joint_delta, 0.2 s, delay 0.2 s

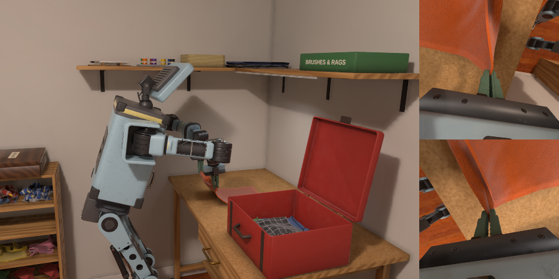R joints 101 14 -100 98 -106 80 -2, 440 -5 113, 11 -1 -99, 99 -1 11, 6. L joints 99 50 -94 118 79 -83 -21, 411 216 137, 0 0 -100, -100 0 0, 3. Torso joints 468. Base. Camera -112 -1792 767, 27 94 -21, 96 -27 2

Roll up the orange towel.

R461500481502485479509501 L462490471474516520485497
